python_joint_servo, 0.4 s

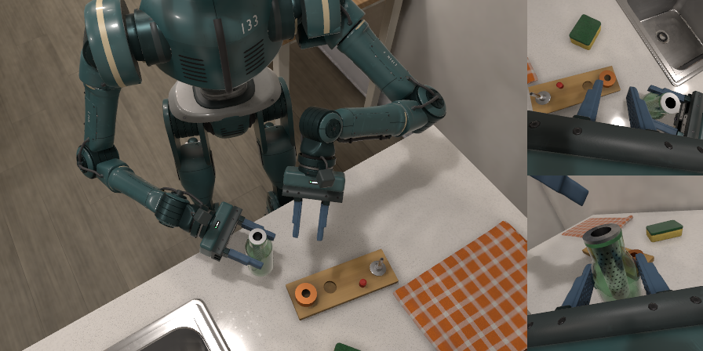R joints 11 23 -31 113 -123 34 -29, 471 0 96, 56 81 -18, 82 -57 0, 57. L joints 56 36 -52 124 -139 89 47, 491 87 181, 64 -26 -73, -37 -93 1, 35. Torso joints 468. Base. Camera 867 -47 1041, -52 8 -85, 22 98 -4
right.servo_j([0.197, 0.407, -0.544, 1.978, -2.141, 0.587, -0.505])
right.gripper.move(0.057)
left.servo_j([0.986, 0.622, -0.916, 2.167, -2.422, 1.546, 0.813])
left.gripper.move(0.035)
torso.move(0.468)
base.move(0.000, 0.000, 0.000)

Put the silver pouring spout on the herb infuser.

right.servo_j([0.197, 0.408, -0.544, 1.977, -2.139, 0.585, -0.507])
right.gripper.move(0.047)
left.servo_j([0.866, 0.803, -0.862, 2.127, -2.471, 1.433, 0.827])
left.gripper.move(0.032)
